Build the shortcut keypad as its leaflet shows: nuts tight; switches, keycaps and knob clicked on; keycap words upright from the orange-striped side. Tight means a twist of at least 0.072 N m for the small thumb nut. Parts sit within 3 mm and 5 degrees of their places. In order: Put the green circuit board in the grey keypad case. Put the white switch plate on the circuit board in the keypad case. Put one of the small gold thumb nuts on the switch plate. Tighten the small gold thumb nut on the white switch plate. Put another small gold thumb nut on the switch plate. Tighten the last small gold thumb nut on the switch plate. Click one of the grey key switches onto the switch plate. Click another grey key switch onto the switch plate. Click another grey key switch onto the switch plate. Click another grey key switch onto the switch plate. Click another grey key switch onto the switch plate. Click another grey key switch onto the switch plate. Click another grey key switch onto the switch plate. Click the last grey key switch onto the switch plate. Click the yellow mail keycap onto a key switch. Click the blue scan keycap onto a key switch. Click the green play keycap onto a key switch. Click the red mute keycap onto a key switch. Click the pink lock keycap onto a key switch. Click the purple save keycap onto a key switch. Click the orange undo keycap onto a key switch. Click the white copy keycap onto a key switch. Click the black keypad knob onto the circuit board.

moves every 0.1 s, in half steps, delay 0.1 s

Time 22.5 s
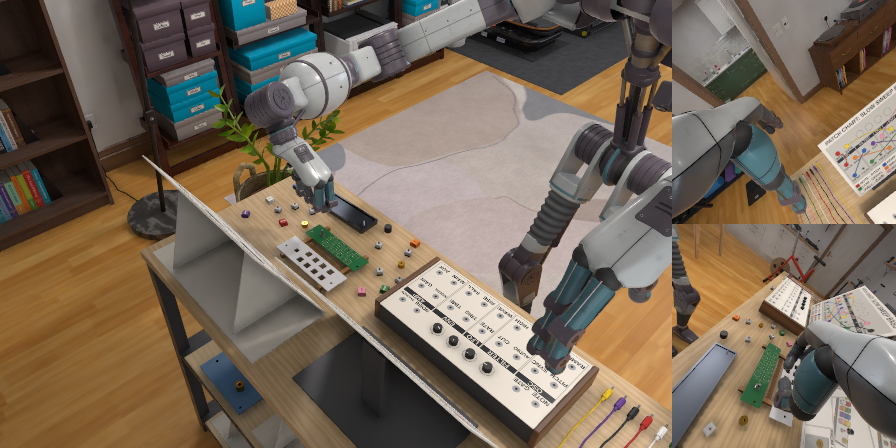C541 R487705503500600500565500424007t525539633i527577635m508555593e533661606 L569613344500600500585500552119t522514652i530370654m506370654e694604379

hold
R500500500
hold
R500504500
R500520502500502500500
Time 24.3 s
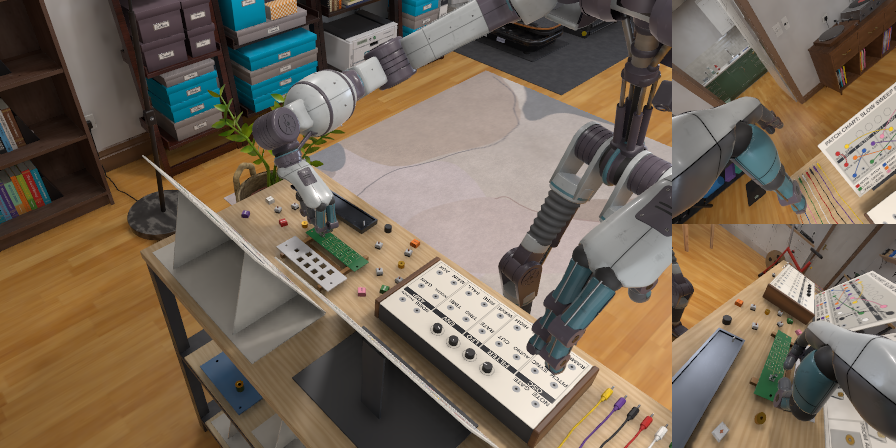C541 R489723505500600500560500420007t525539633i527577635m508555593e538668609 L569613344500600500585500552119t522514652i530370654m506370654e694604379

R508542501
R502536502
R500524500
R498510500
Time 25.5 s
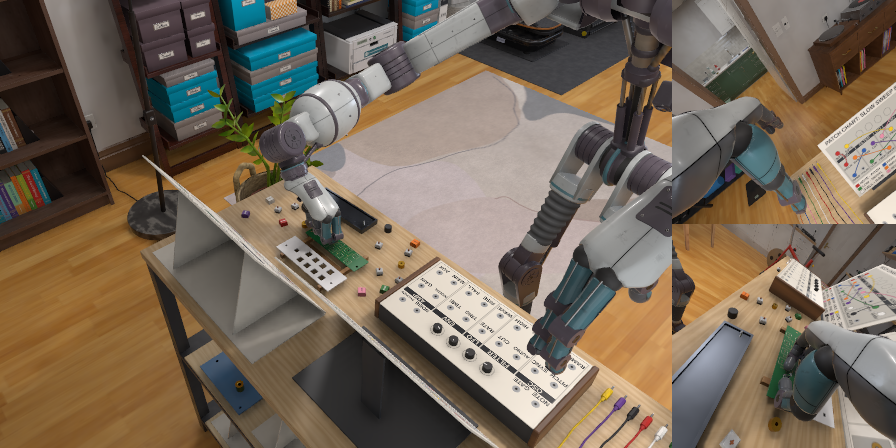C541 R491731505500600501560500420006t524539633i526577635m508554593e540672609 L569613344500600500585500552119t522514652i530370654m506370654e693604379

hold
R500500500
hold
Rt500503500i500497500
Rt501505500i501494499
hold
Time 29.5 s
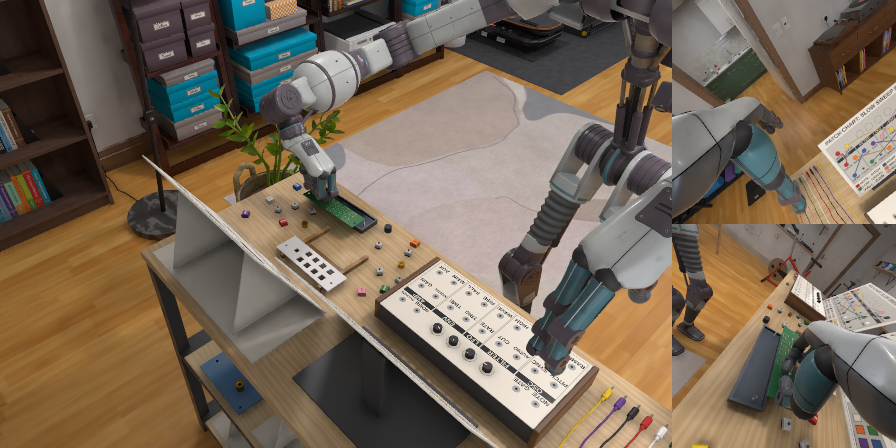C541 R491723534501600495561495421000t524543633i528568636m509556579e546666636 L569613344500600500585500552119t522514652i530370654m506370654e693604379

R524510532
R518510523
R511510514
hold
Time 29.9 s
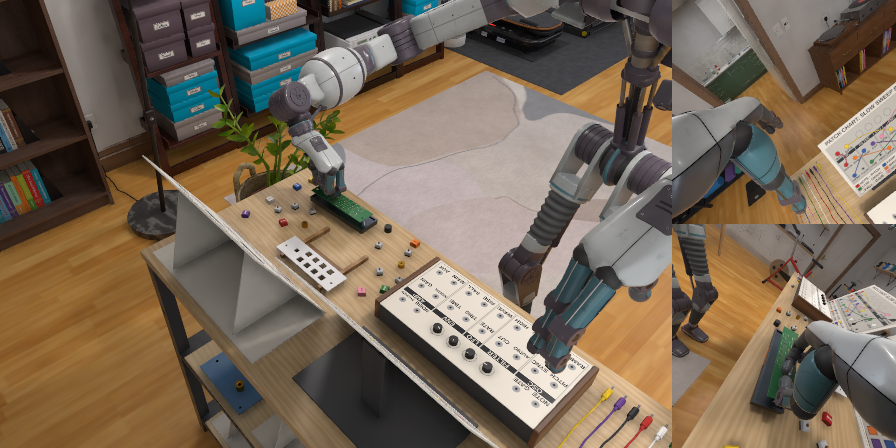C541 R495724539501600494561495421000t524543633i528568636m509556579e549666642 L569613344500600500585500552119t522514652i530370654m506370654e694604379

R500502502
hold
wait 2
R500504500498500500500
R500508500
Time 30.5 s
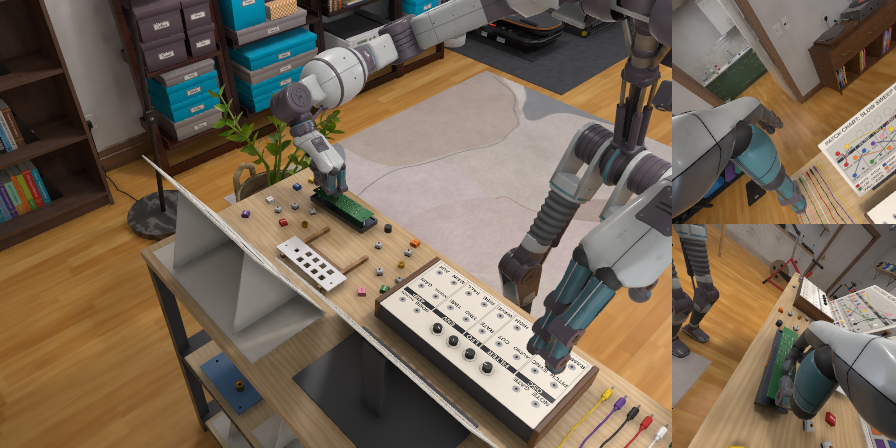C541 R495725540502600495561495421000t524543633i528568636m509556579e549666642 L569613344500600500585500552119t522514652i530370654m506370654e693604379

R502506500498500500500
hold
hold
hold
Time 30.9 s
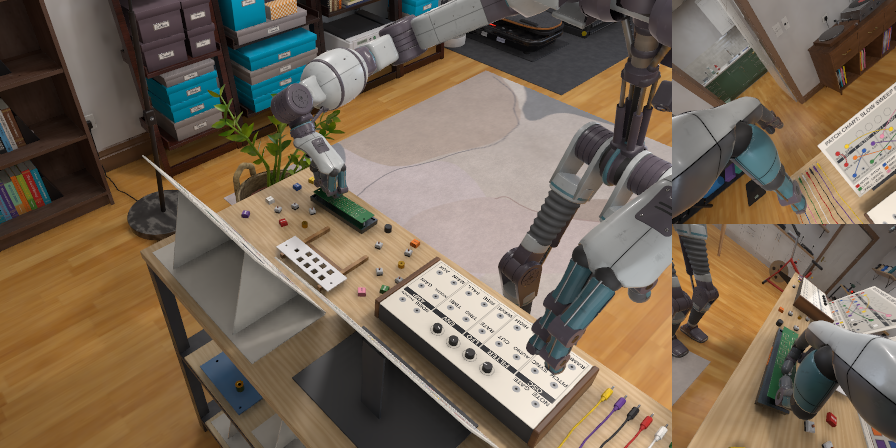C541 R496726540501600493561494421000t524543633i528568636m509556579e549666642 L569613344500600500585500552119t522514652i530370654m506370654e693604379

R500506500
R500512500502500498500
R500516500
R500512500
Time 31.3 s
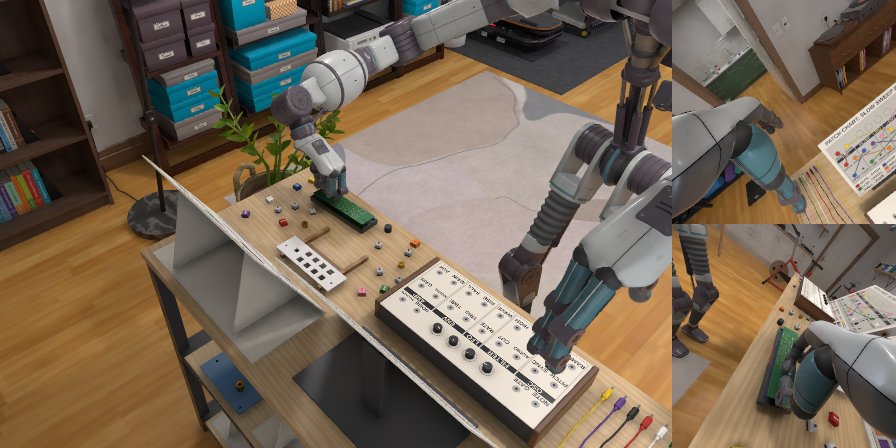C541 R496728540502600494561494421000t524543633i528568636m509556579e549667641 L569613344500600500585500552119t522514652i530370654m506370654e693604379

R500508500
hold
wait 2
Rt502508497i501492495
Rt500503499i500497498
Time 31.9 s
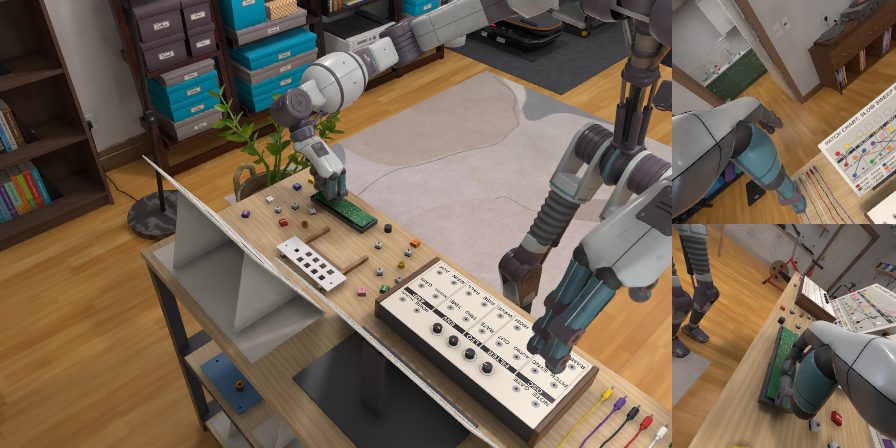C541 R496729540502600494561494421000t524543633i528568636m509556579e549667641 L569613344500600500585500552119t522514652i530370654m506370654e693604379

Rt500499500i500501500
hold
Rt500498500i500501500
Rt500497500i499505500m500499503
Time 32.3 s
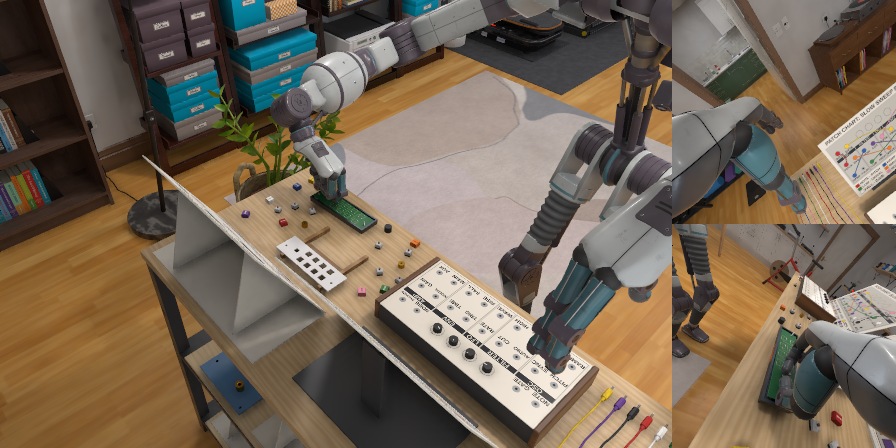C541 R496729540502600494561494421000t524542633i528569636m509556579e549667641 L569613344500600500585500552119t522514652i530370654m506370654e693604379

Rt500496500i499508500m500499508
Rm500499510
Rt501500500m500499509
Rm500500506
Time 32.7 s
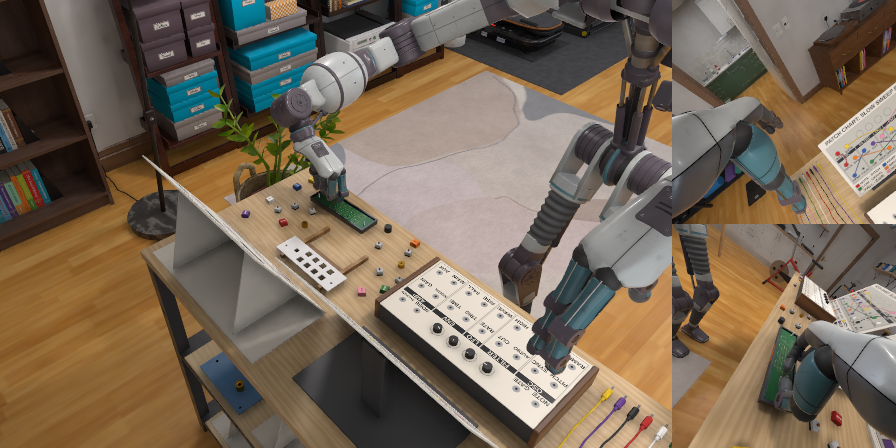C541 R496729540502600494561494421006t523539633i527576636m509554586e549667641 L569613344500600500585500552119t522514652i530370654m506370654e693604379

Rm500500504
R500488500t500501500
R500476500i500499499
R500464500m500500501
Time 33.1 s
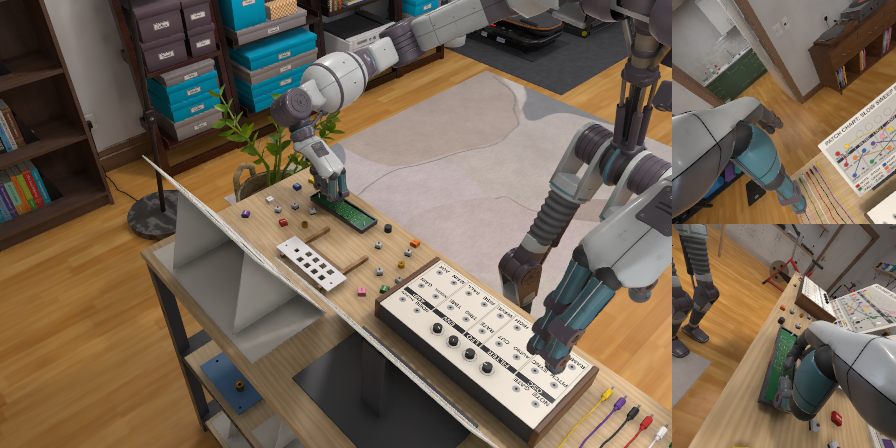C541 R496728540502600494561494421006t524540633i527577636m509554592e549667641 L569613344500600500585500552119t522514652i530370654m506370654e693604379

R500460500
R500464500
R500474500
R500488500
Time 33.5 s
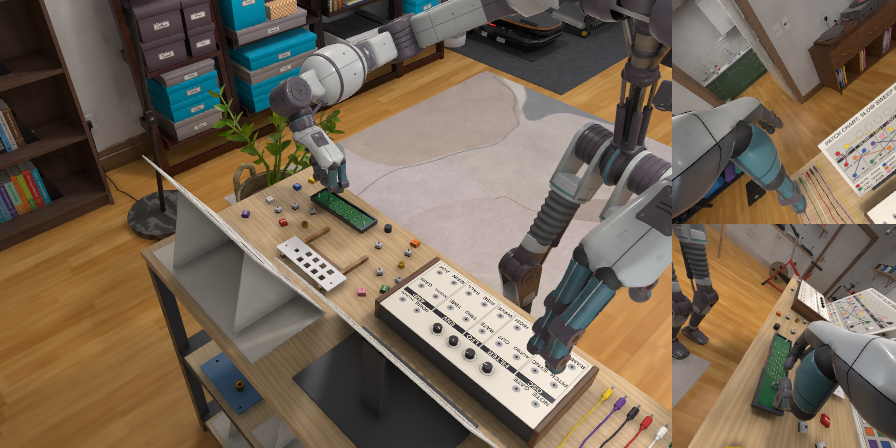C541 R496720540502600494561494421005t524540633i527576635m509554593e548664643 L569613344500600500585500552119t522514652i530370654m506370654e693604379

hold
hold
R500500500
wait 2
R500492500507500503500
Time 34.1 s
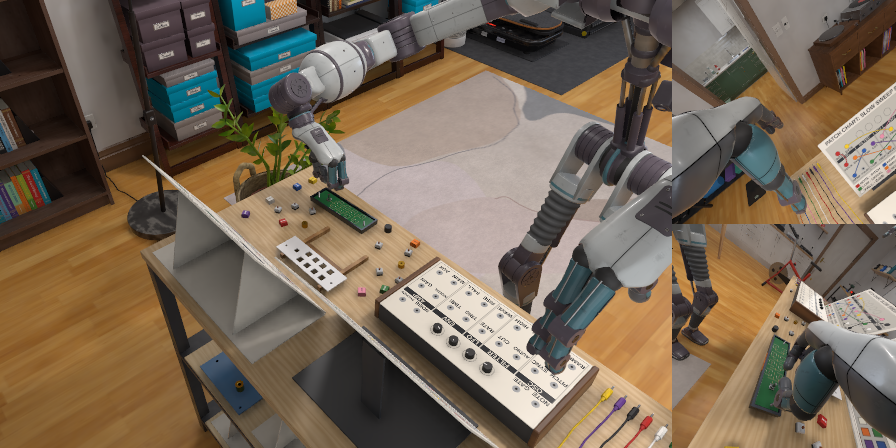C541 R495719540502600494561494421005t524540633i527576635m509554593e548664643 L569613344500600500585500552119t522514652i530370654m506370654e693604379

R500486498513502504500
R500486498511502504500
hold
hold
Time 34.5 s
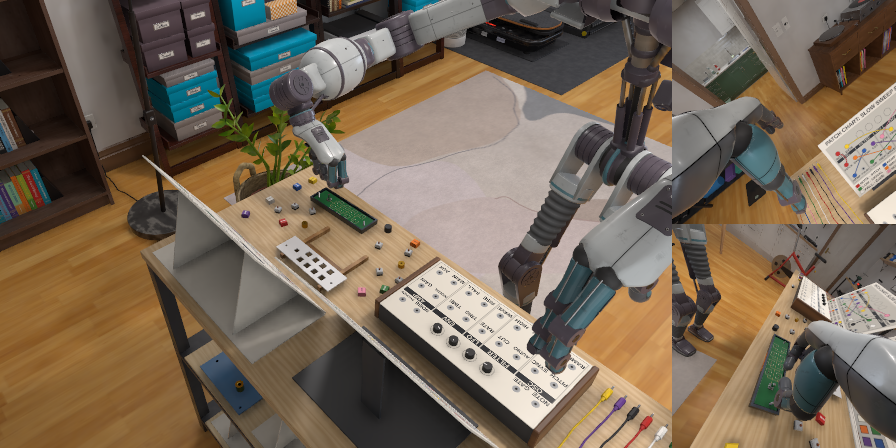C541 R495717540500600500560500420005t524540633i527576635m509554593e547663642 L569613344500600500585500552119t522514652i530370654m506370654e693604379

hold
Ri500500501
Rt500496505i499506507m500500505
Rt500483516i498521517m499503523
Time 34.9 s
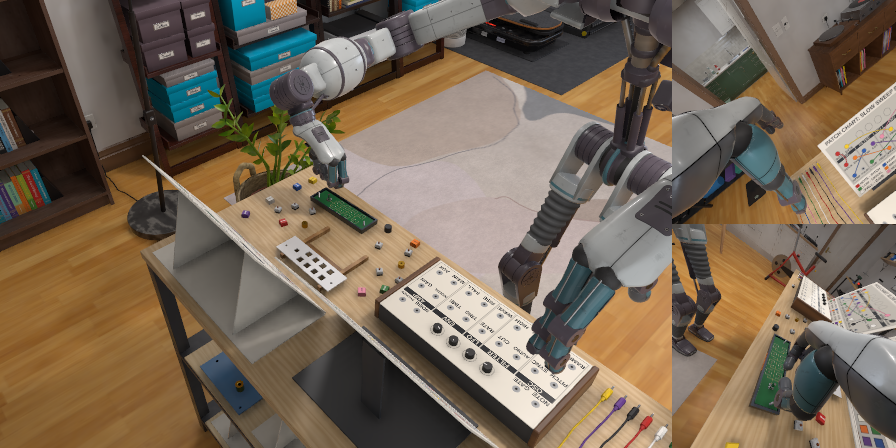C541 R495717540500600500560500420006t524539634i526577637m509554594e547663642 L569613344500600500585500552119t522514652i530370654m506370654e693604379

Rt500463520i502541519m498528550
Rt499455514i506544511m500567555
Rt500464504i507528502m501565537
Rt498480499i506510499m502545512
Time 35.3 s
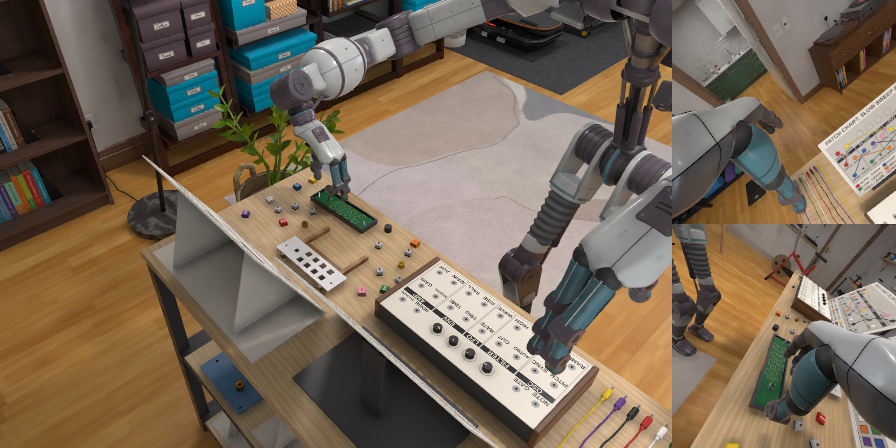C541 R495717540500600500560500420102t524494654i530625655m507608654e547663642 L569613344500600500585500552119t522514652i530370654m506370654e693604379

Rt498492498i503505498m502522500
Ri502504499
hold
Rt500503501i501501500m500499500
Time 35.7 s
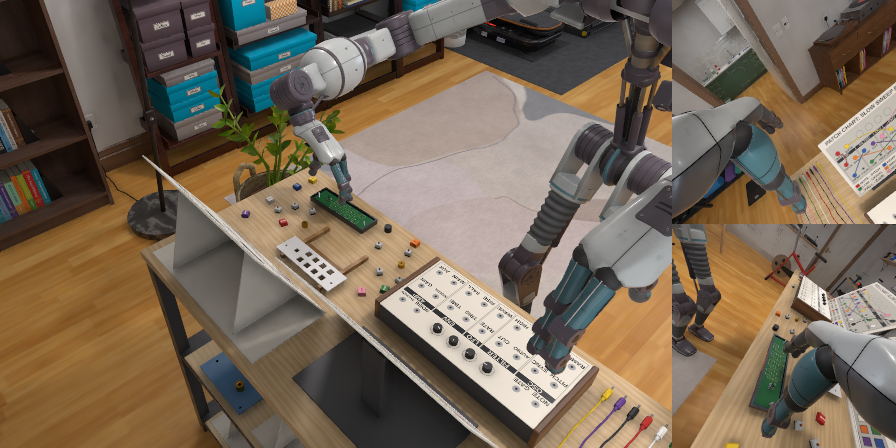C541 R495717540500600500560500420119t522487652i533628654m509630654e547663642 L569613344500600500585500552119t522514652i530370654m506370654e693604379

R498494488t500506501i500496500m500495500
R495486472500502500500t500510501i500492500m500491500
R491478449500520500500t500511501i500491500m500490500
R487474427500546500500t500511500i500491500m500489500e493502481
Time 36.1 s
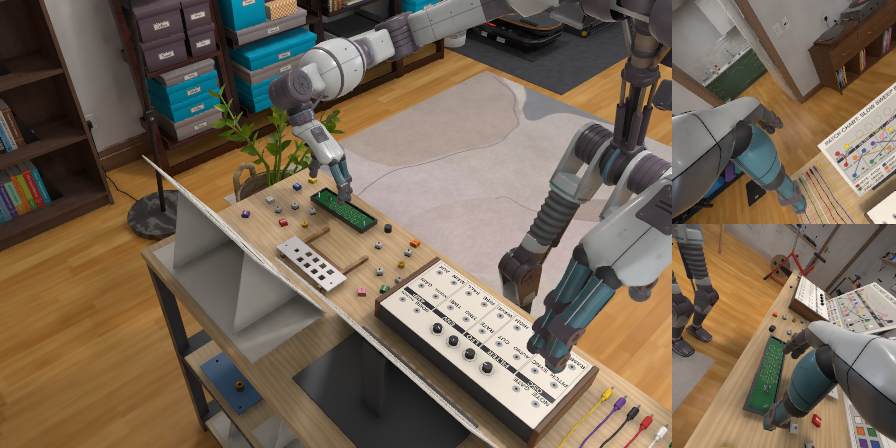C541 R494715535500600500556500417104t522497653i534620654m509621654e545663639 L569613344500600500585500552119t522514652i530370654m506370654e693604379

R485476415500564500500t500511500i500490500m500489500
R485482417498572500500t500511500i500489500m500489500
R488492423498576500500t500511500i500489500m500489500
R487496429498578500500t500509500i500489500m500489500
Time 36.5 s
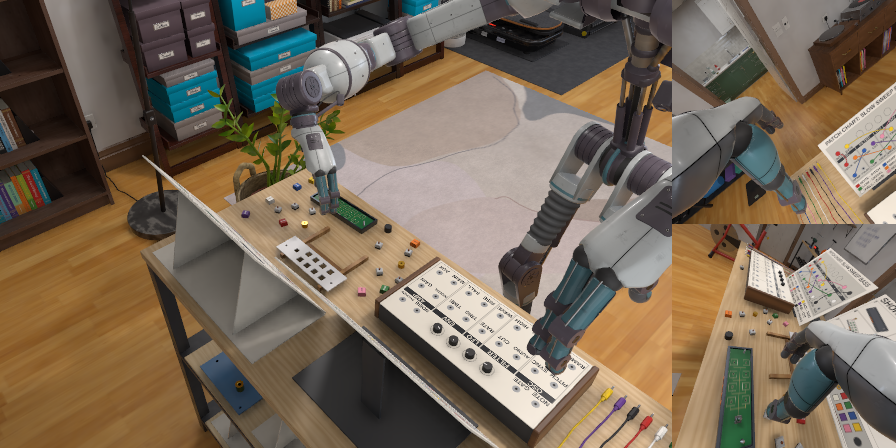C541 R492711520501600501518501402081t522508653i534609655m509610654e545664636 L569613344500600500585500552119t522514652i530370654m506370654e694604379

R487500429498578502500t500503500i500498500m500498500
R487508427498576502500t500498500i500499500m500499500
R487514425498576502500t499500500i500498500m500498500
R486520423498576502500t500502500i500498500m500498500
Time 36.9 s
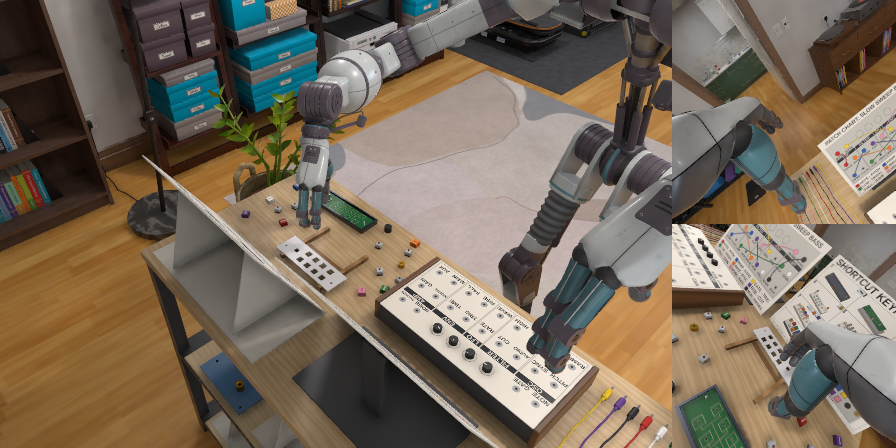C541 R488712504502600501459502409071t522512653i534603655m509603654e546672628 L569613344500600500585500552119t522514652i530370654m506370654e694604379

R486526423499570504500t500510500i500495500m500495500
R487532425499558504500t500502500i500499500m500498500
R489532439501540504500t500503500i500498500m500498500
R492524455t500497500i500501500m500501500
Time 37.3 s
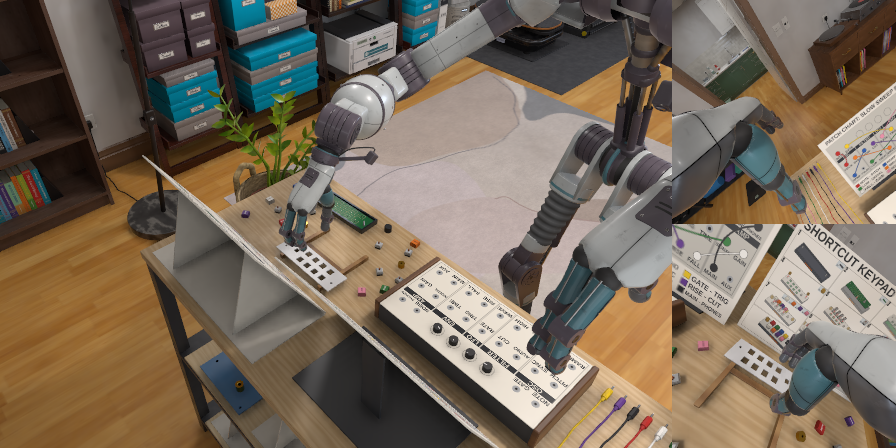C541 R486718490502600500428501431062t522518654i534600655m509600654e548680615 L569613344500600500585500552119t522514652i530370654m506370654e694604379

R494514477
R498506490
hold
hold
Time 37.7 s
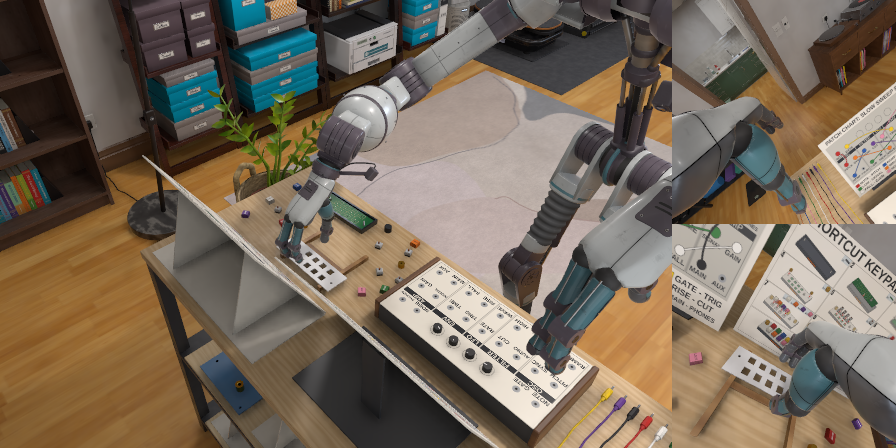C541 R485720486501600500425501434065t521516654i534600655m509601654e549683607 L569613344500600500585500552119t522514652i530370654m506370654e694604379

hold
R500502500t500501500
R499512492498500502500t500502500i500499500m500499500
R498522486496500503500t500506500i500497500m500497500
R500532486496500503500t500501500i500499500m500499500
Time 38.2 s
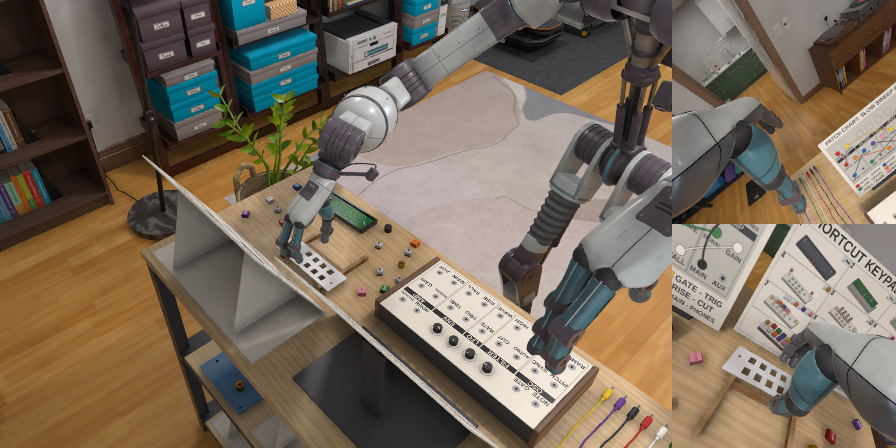C541 R485722485499600500425499434063t522517654i534600655m509600654e550684606 L569613344500600500585500552119t522514652i530370654m506370654e694604379

R500532490i500499500m500499500
R499528494
R495516495
R493508495
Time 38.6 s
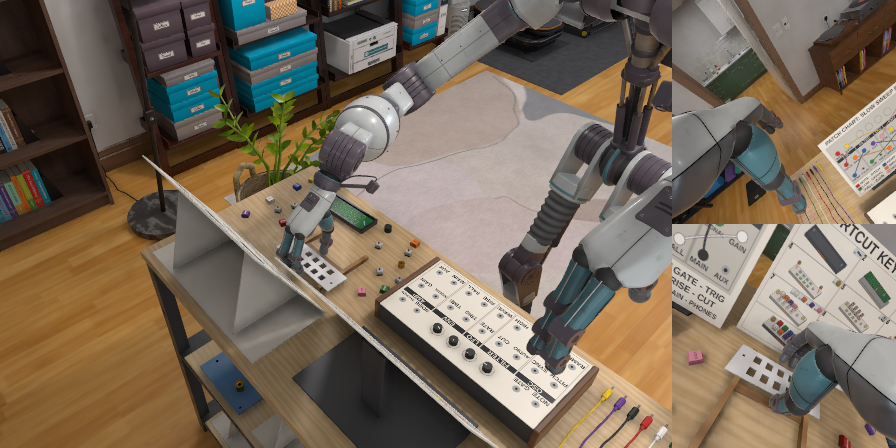C541 R485727483499600499425498434061t521518653i534599655m509599654e551686605 L569613344500600500585500552119t522514652i530370654m506370654e694604379

R493504493
R490504492
R490502490
R492506491
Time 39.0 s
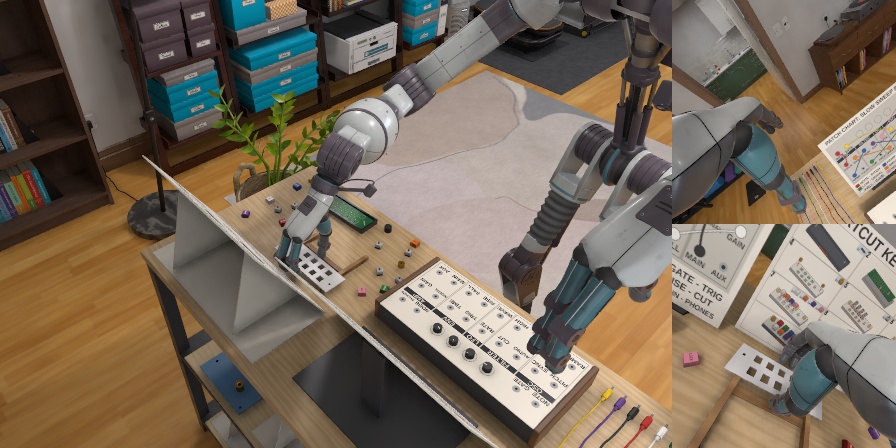C541 R483728482499600499425498434062t521517653i534599655m509599654e551686603 L569613344500600500585500552119t522514652i530370654m506370654e694604379

R495510495
hold
Rt500503499
hold
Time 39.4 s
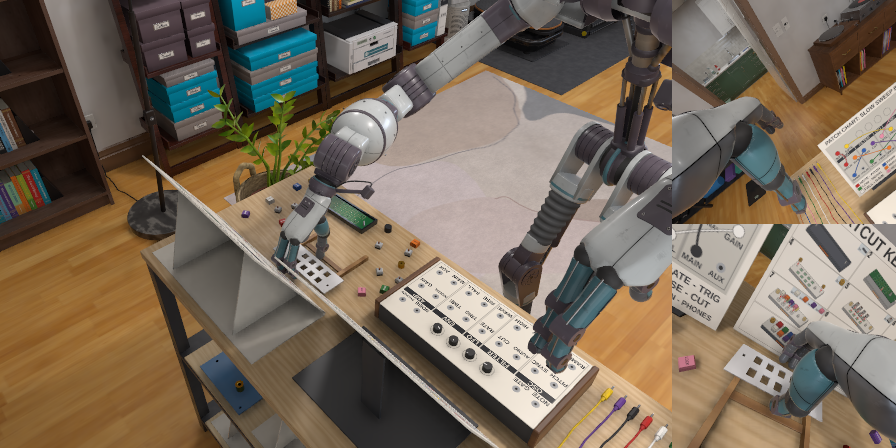C541 R482728481499600499425498434063t521515653i534599655m509598654e551686602 L569613344500600500585500552119t522514652i530370654m506370654e694604379

Rm500502500
Ri500498500m500501500
R498502498i500499500m500499500
R496498499t501507501i500497500m500497500
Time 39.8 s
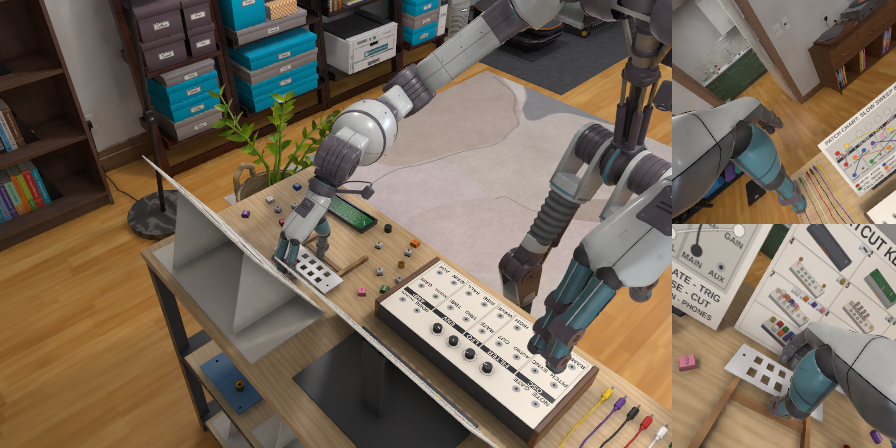C541 R482729481499600499425498434062t521515653i534598655m509598654e551686602 L569613344500600500585500552119t522514652i530370654m506370654e694604379

R496496499t501512500i500495500m500495500
R496496499t500501500i500499500m500501500
R498500498i500501500
R500502498i500502500m500503500
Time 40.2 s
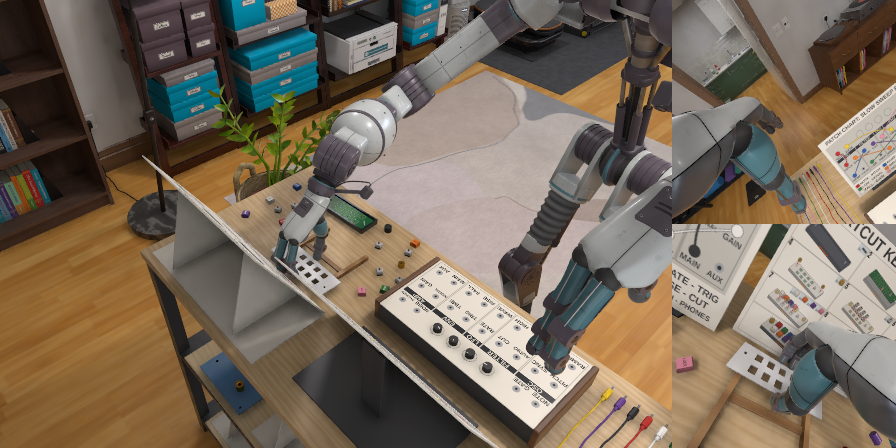C541 R481728481499600498425498434057t521519653i534596655m509596654e550686602 L569613344500600500585500552119t522514652i530370654m506370654e694604379

R502506500
R500510500m500503501
hold
hold
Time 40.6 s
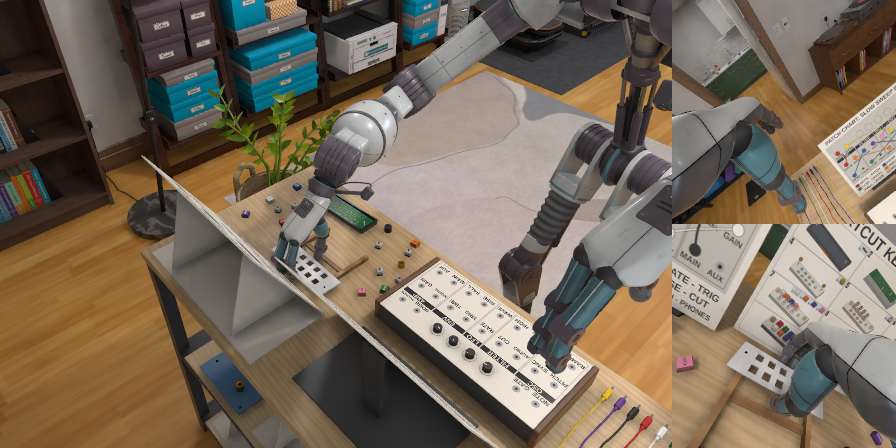C541 R482729481498600498425497434059t521518653i534597655m509597654e551686602 L569613344500600500585500552119t522514652i530370654m506370654e694604379

hold
Rt500502501i500498500m500499500
Rt500505501i500495500m500495500
Ri500495500
Rt500500499i500500499m500499500
Rt500505499i500498499m500499499
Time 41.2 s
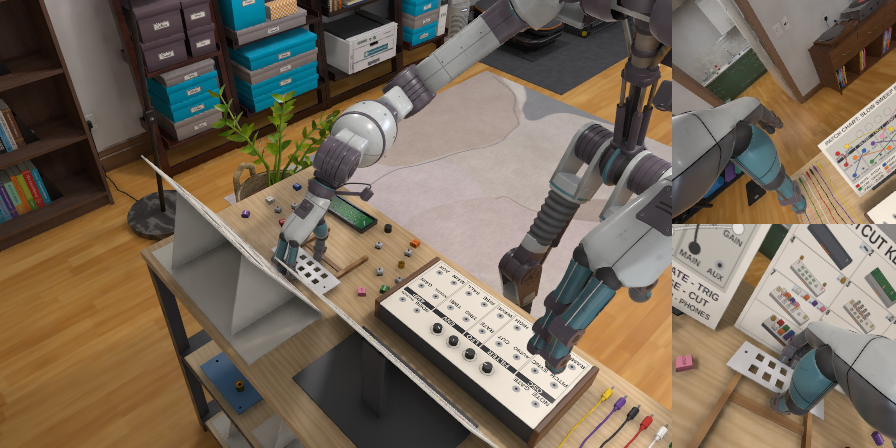C541 R481729481498600498425498434055t521520654i534595655m509595655e551686602 L569613344500600500585500552119t522514652i530370654m506370654e694604379

Rt501510499i499496500m500497499
Rt501513499i499494500m500495499
R500492500
R500484502t501512498i500493499m499493498
R503474506
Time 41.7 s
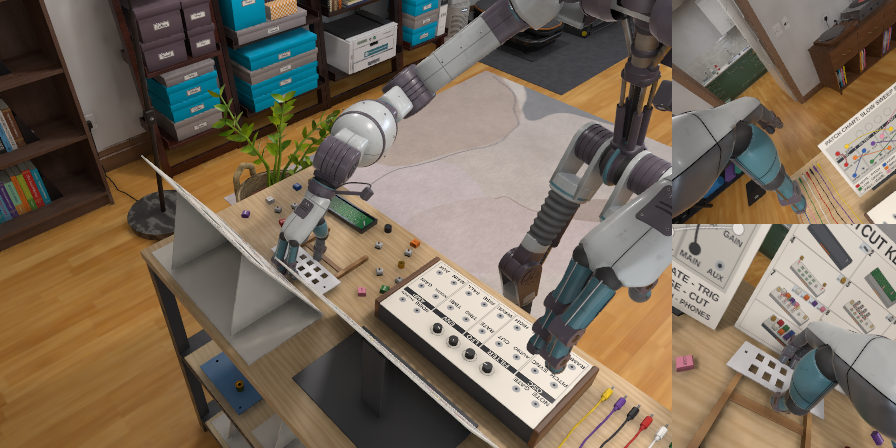C541 R482729481499600498425498434054t521521653i533595655m509595655e551686602 L569613344500600500585500552119t522514652i530370654m506370654e694604379

R504470509
R503480508m500494499
hold
R500500500
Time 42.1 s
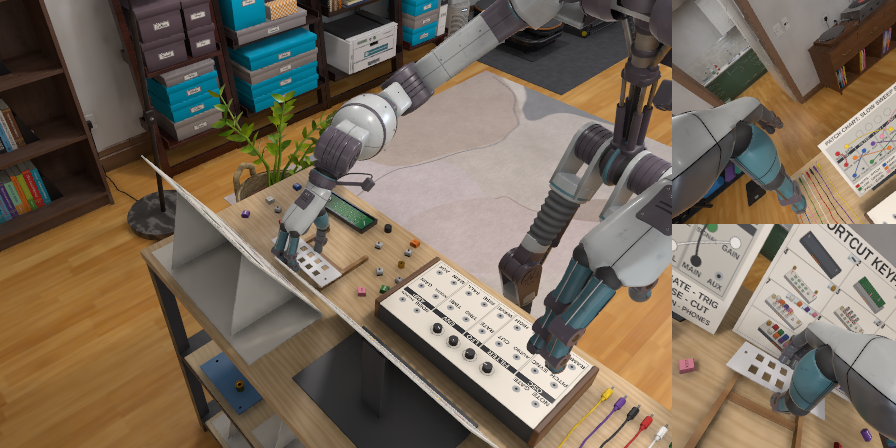C541 R482724482498600498425498434054t522521653i534595655m509594654e550685603 L569613344500600500585500552119t522514652i530370654m506370654e694604379

hold
hold
hold
R500490514
R502478532
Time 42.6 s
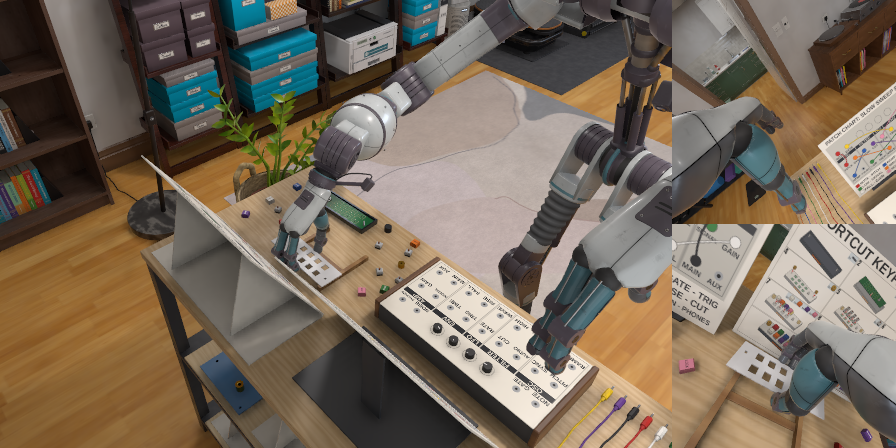C541 R482724482499600498425498434054t522521653i534595655m509594654e550684604 L569613344500600500585500552119t522514652i530370654m506370654e694604379

R499460563e493478564
R501452587500496500500
R500456612500494500500
R501472622500494498500
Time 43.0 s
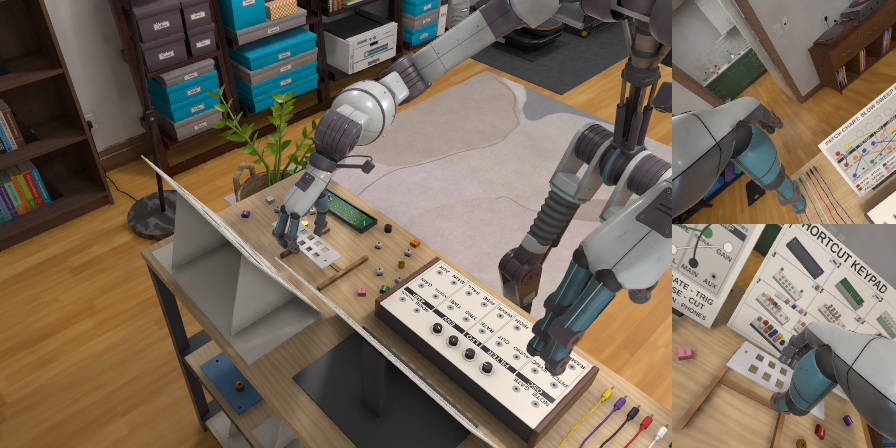C541 R482716496498600498426497433054t522521653i534595655m509594654e549679620 L569613344500600500585500552119t522514652i530370654m506370654e694604379

R500492626500494498500
R499508622499494496500
R501522608499494496500
R501526587
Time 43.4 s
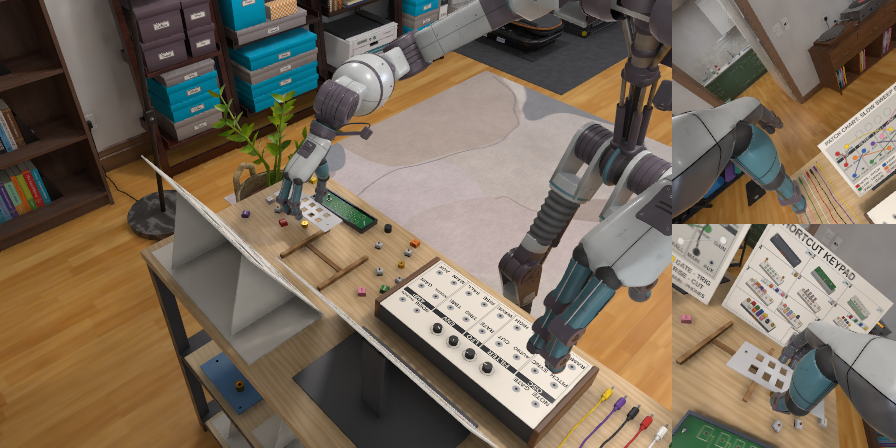C541 R483714517498600498428497430054t522521653i534595655m509594654e553674638 L569613344500600500585500552119t522514652i530370654m506370654e694604379

R501526561
R499518539
R499508518
hold
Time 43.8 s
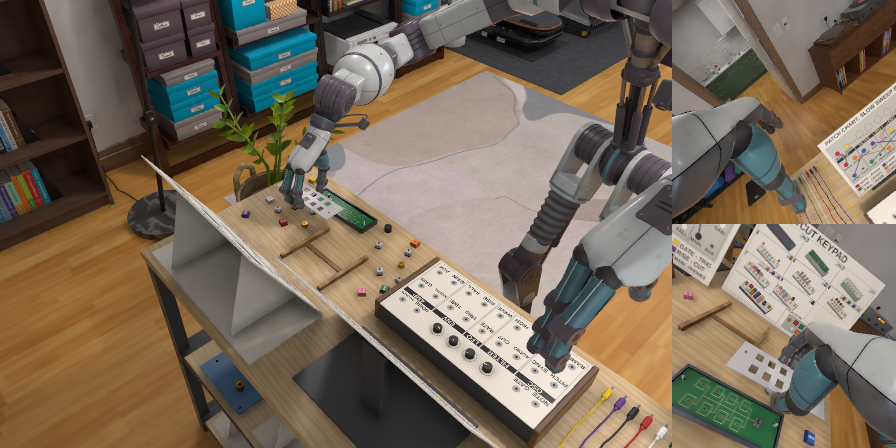C541 R483718531499600497429497429054t522521653i534595655m509594654e558670650 L569613344500600500585500552119t522514652i530370654m506370654e694604379

hold
hold
hold
R518492501
R541484501e506488521
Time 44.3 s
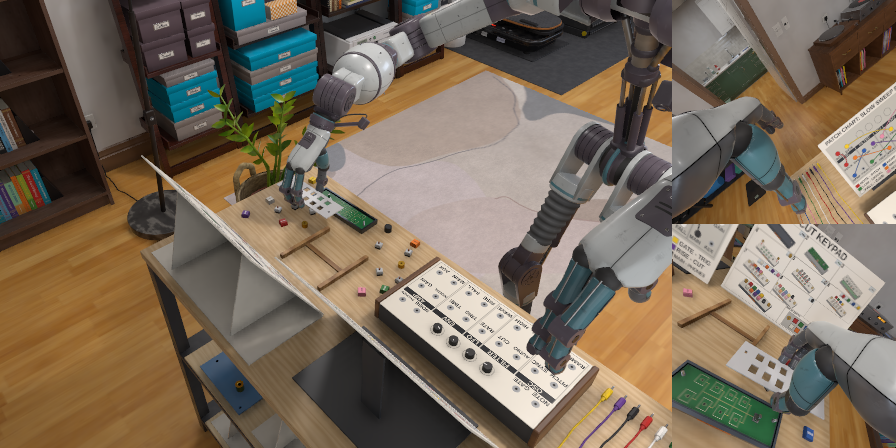C541 R483719532499600497429498429054t522521653i534595655m509594654e558669651 L569613344500600500585500552119t522514652i530370654m506370654e694604379

R575486501
R595496499
R587514499
R561526499
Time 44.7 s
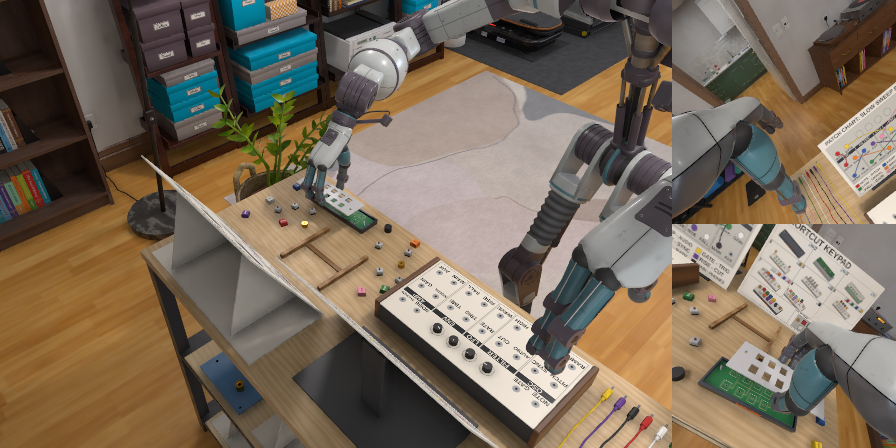C541 R498717532499600497429497429054t522521653i534595655m509594654e561668657 L569613344500600500585500552119t522514652i530370654m506370654e693604379

R531532501
R510526500
R500514500
hold
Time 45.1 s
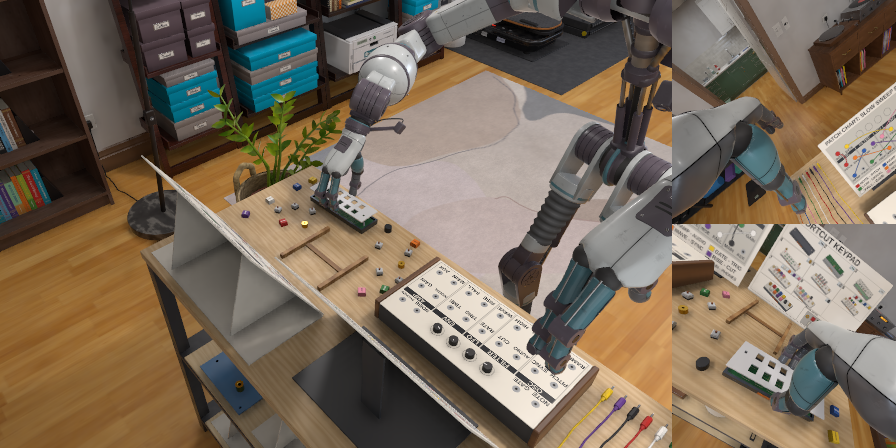C541 R504722532499600497429498429054t522521653i534595655m509594654e565670659 L569613344500600500585500552119t522514652i530370654m506370654e694604379

hold
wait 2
Rt500512499
hold
hold
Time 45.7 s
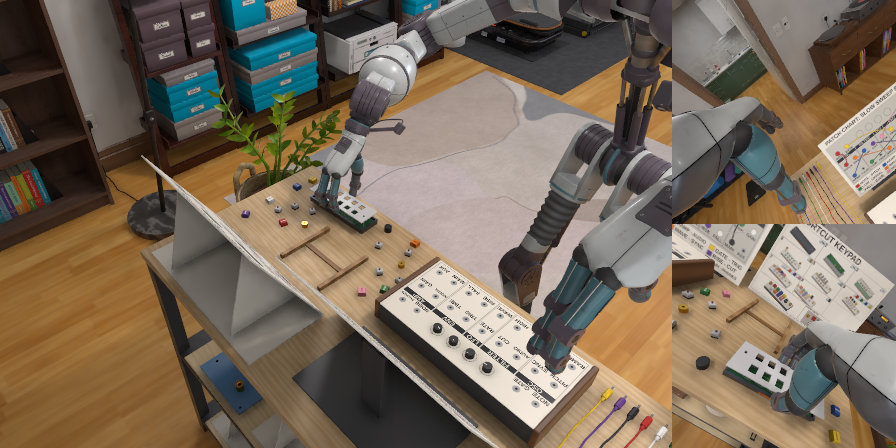C541 R504723532499600497429498429054t521521653i534595655m509594654e565670659 L569613344500600500585500552119t522514652i530370654m506370654e693604379

R502506500
R500512498
R500514498
R498512500
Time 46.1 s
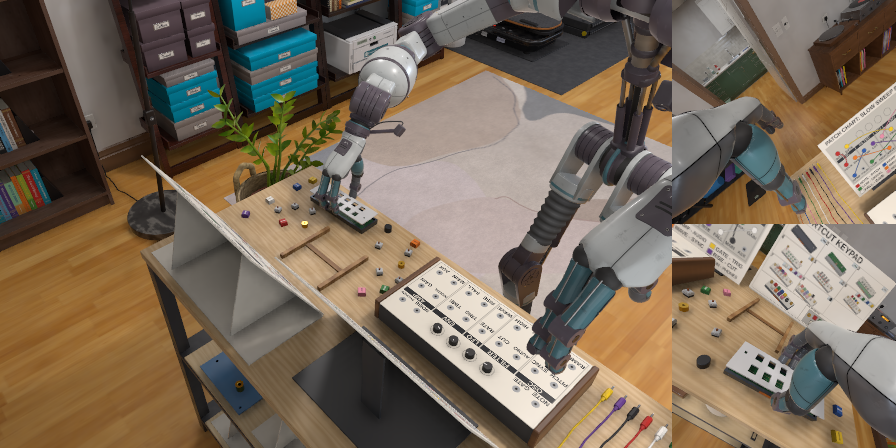C541 R504724532499600497429498429054t521521653i534595655m509594654e565671658 L569613344500600500585500552119t522514652i530370654m506370654e693604379

R500512500
R500512500
hold
R500502500
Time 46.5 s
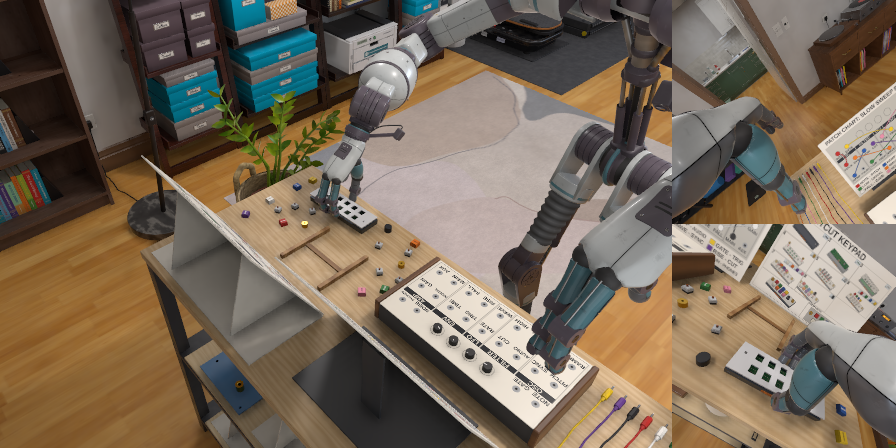C541 R504727532499600498429498429054t521521653i534595655m509594654e566672658 L569613344500600500585500552119t522514652i530370654m506370654e693604379

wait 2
R500506500
R500510500
R500510500
hold
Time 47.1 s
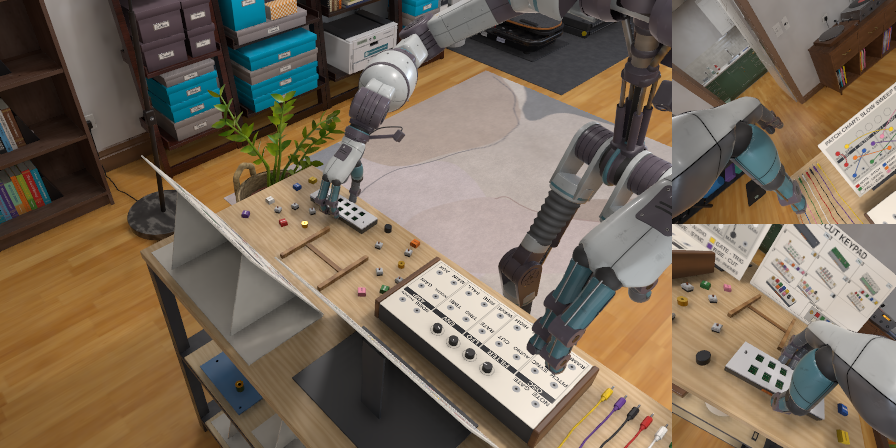C541 R504728532499600497429498429054t521521653i534594655m509594654e566672658 L569613344500600500585500552119t522514652i530370654m506370654e693604379

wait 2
Rt500507500i499497500m500497500
Rt500501500i500500501m500499500
Rt500499500i500501500m500501500
hold
Rt500499500i500501500m500501500
Ri500502500m500502500
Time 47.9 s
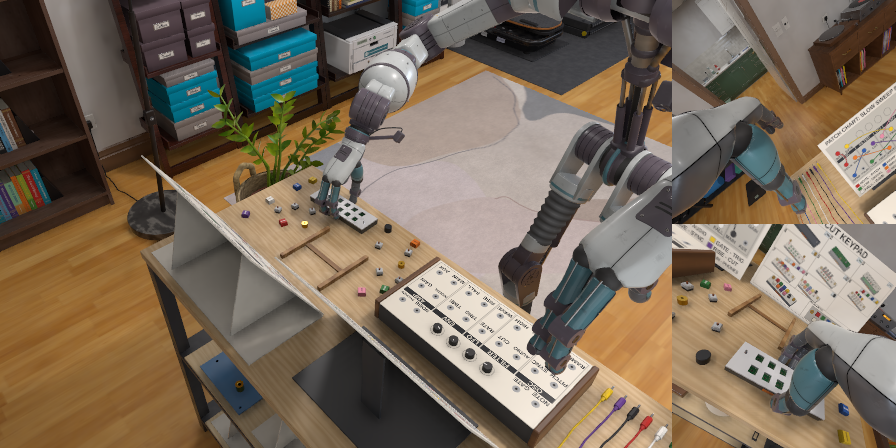C541 R504728532499600497429498429057t521518654i534595655m509595655e566672658 L569613344500600500585500552119t522514652i530370654m506370654e693604379

Rt500496500i500505500m500505500
Rt500494500i500506500m500507500
Rt500495500m500505500
Rt501498500
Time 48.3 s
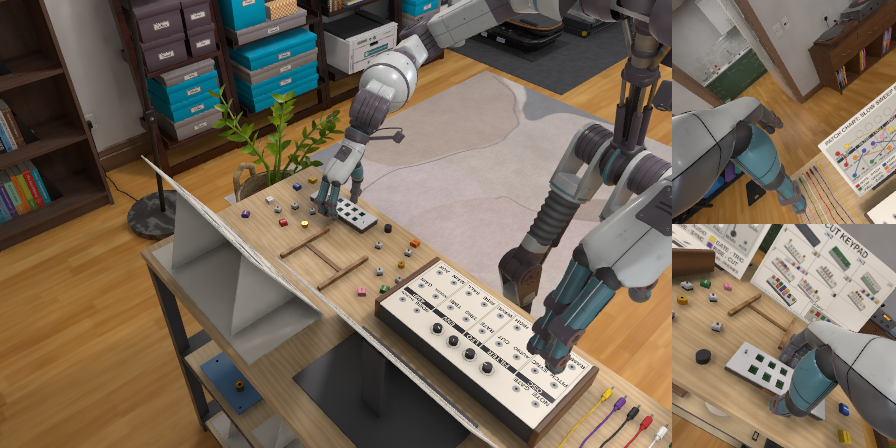C541 R504728532499600497429498429068t521513654i534601655m509602655e566672658 L569613344500600500585500552119t522514652i530370654m506370654e693604379

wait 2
R500492500
R500474500
R500460500
R500460500
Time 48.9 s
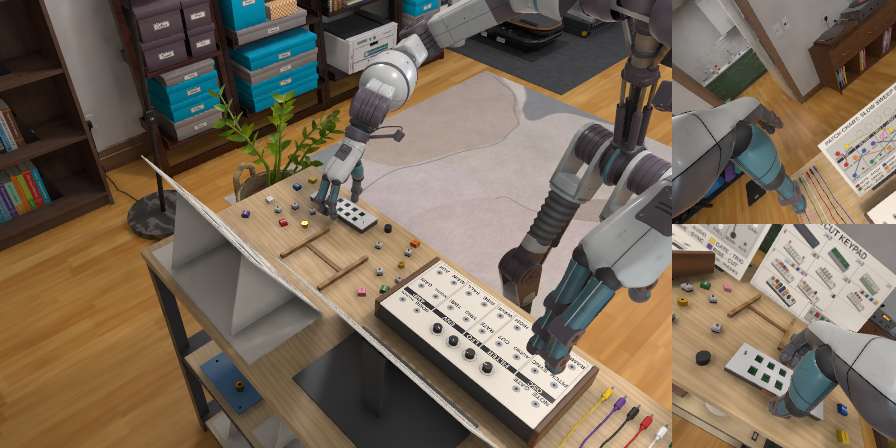C541 R504725532499600497429498429069t522513654i534602655m509602655e565671658 L569613344500600500585500552119t522514652i530370654m506370654e693604379

R500472502
R500486500
hold
hold
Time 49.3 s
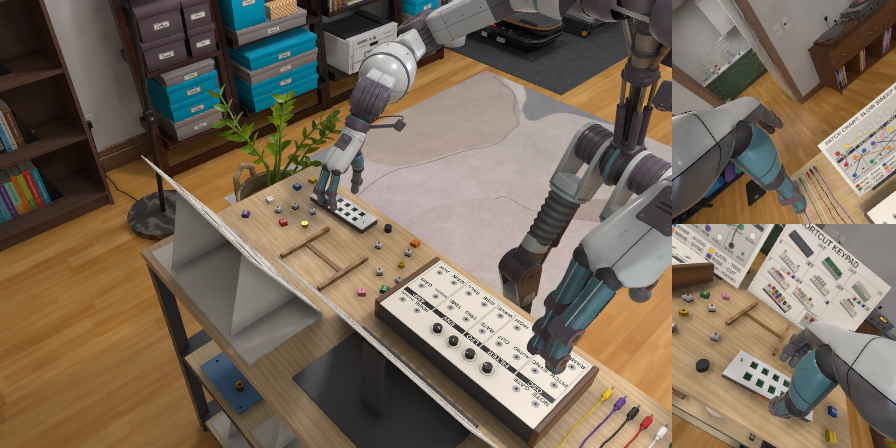C541 R504720532499600497429498429069t522513654i534602655m509602655e565669659 L569613344500600500585500552119t522514652i530370654m506370654e693604379

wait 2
Ri500502500m500499500
Rt500494501i497509501m499488497
Rt500484501i494518501m498464475
Rt501482500i493523499m499456453
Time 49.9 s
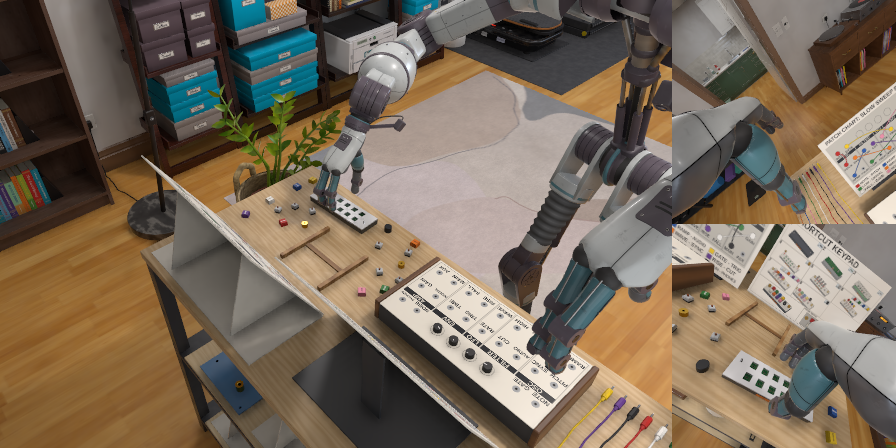C541 R504720532499600497429498429072t521507655i531612656m508587649e565669659 L569613344500600500585500552119t522514652i530370654m506370654e693604379

Rt500479497i493514498m500468446
Ri493509497m501487464
Rm501497484
Rm500499494
